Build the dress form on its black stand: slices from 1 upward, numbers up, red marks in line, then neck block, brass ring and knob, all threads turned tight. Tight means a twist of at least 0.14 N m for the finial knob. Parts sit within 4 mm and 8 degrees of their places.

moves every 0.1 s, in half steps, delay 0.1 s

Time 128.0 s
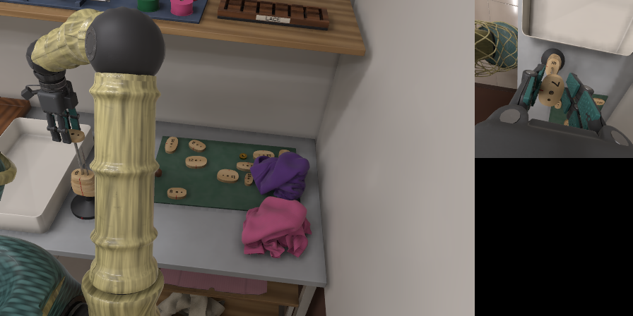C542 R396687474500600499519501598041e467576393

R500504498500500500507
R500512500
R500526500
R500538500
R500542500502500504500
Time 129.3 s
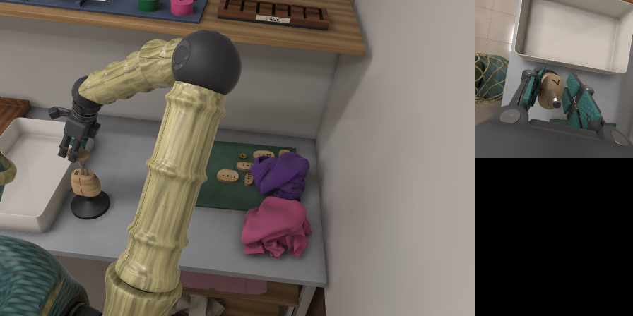C542 R398704474457590508518501598042e501589403

R508528499506498549500
R506534499507498543500
R506542499506500535500
R502544498503500523500
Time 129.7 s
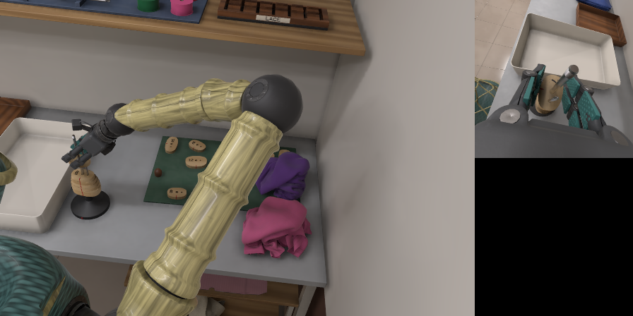C542 R399710473429569512517501598042e530613411

R500544498
R500536500
R498524500
R500514498
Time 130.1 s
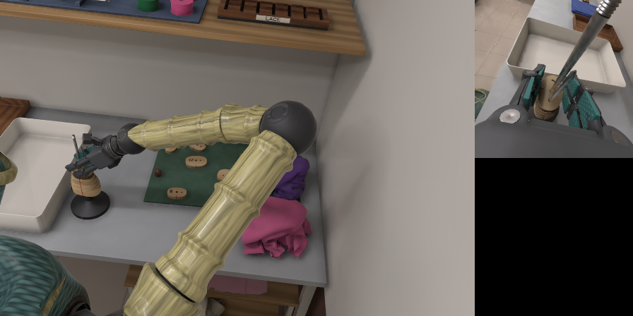C542 R400719473422562513517501598042e539628416

R500508498
R498504500
hold
hold
